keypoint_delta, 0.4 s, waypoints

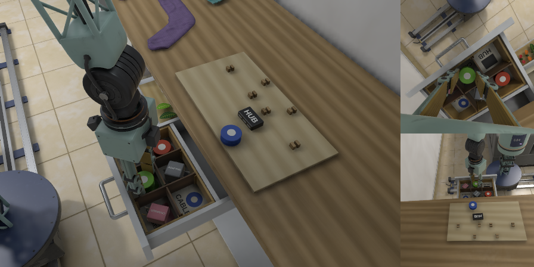R -145 690 411, 0 100 0, 27 0 96, 53. Base. Camera 755, 0 78 63, 100 0 0

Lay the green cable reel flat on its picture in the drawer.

R500523500501500504499499495 B500500500
